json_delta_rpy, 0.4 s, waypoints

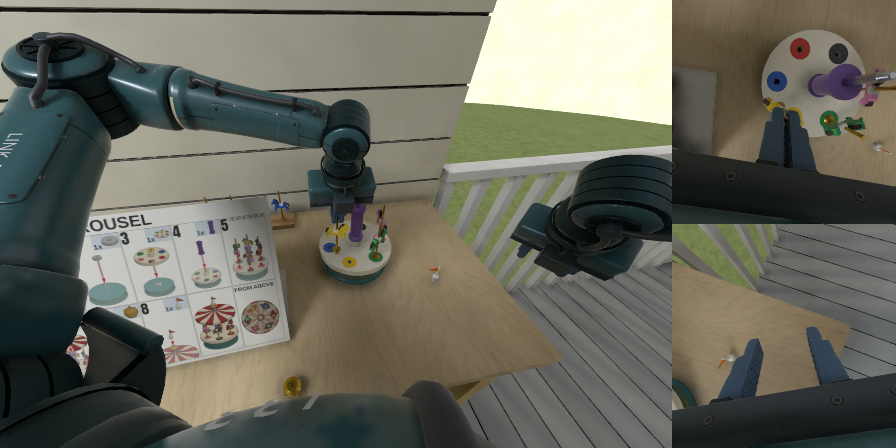R 475 -211 202, 47 -24 -85, -45 -89 0, 46. L 469 157 201, 30 17 -94, 47 -88 -1, 4. Base. Head 20 40. Camera 109 29 500, 72 26 -64, 34 -94 0

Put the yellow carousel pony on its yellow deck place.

{"right": {"position": {"x": 0.5, "y": -0.2, "z": 0.4}}, "left": {"position": {"x": 1.0, "y": -31.9, "z": -9.7}, "rotation": {"roll": -0.3, "pitch": -0.1, "yaw": -1.1}, "grip": 0.00}, "base": {"forward": -0.1, "left": 0.2, "turn_left": 0.0}}
